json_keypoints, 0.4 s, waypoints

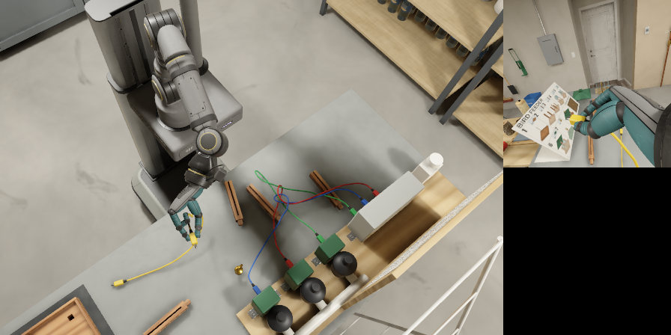R 512 -245 381, 79 -28 -55, -34 -94 0, 4, tips 14 26 105, 13 47 106, 6 38 53. Base. Camera 804 -352 1350, -32 30 -90, 63 78 4
{"arm": {"points": [417.3, -211.1, 446.4, 515.9, -233.7, 380.8, 507.8, -256.4, 380.8], "thumb": [13.8, 25.7, 104.5], "index": [13.4, 46.8, 106.0], "middle": [5.7, 38.1, 53.1]}, "base": [0.0, 0.0, 0.000]}

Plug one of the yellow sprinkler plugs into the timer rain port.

{"arm": {"points": [427.1, -205.5, 464.8, 526.6, -223.2, 399.2, 521.1, -242.4, 399.2], "thumb": [15.5, 40.1, 100.2], "index": [15.8, 31.8, 100.2], "middle": [5.7, 38.1, 53.0]}}
